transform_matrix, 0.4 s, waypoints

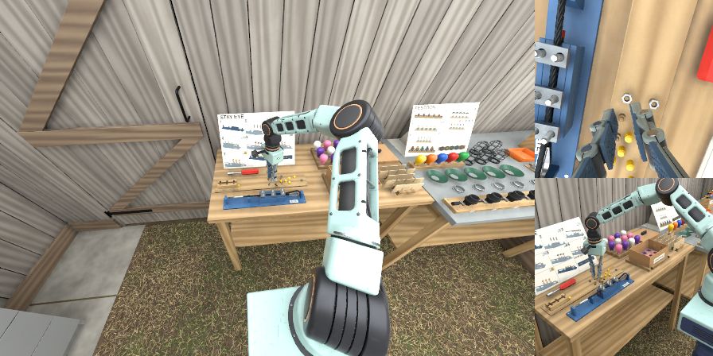R 619 33 75, 0 0 -100, 89 45 0, 19. Base. Camera 0 126 725, 68 -8 -73, -12 -99 0
matrix: -0.454 0.891 -0.001 0.619 0.891 0.454 0.001 0.033 0.001 -0.001 -1.000 0.075; gripper: 0.019
base: 0.000 0.000 0.000

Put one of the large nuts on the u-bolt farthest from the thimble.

matrix: -0.492 0.870 0.007 0.627 0.870 0.493 0.000 0.036 -0.004 0.006 -1.000 0.064
